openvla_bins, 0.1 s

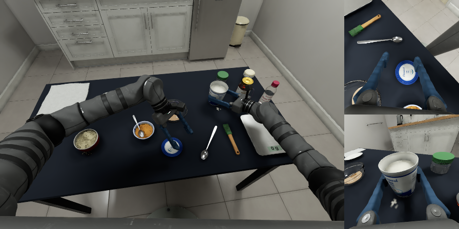R 236 -110 851, -68 -42 60, 72 -56 42, 81. L 43 99 665, 49 77 41, -64 64 -43, 76. Camera 668, 0 -60 -80

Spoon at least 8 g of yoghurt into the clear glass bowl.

128 128 128 128 128 128 147 139 126 127 137 139 155 74
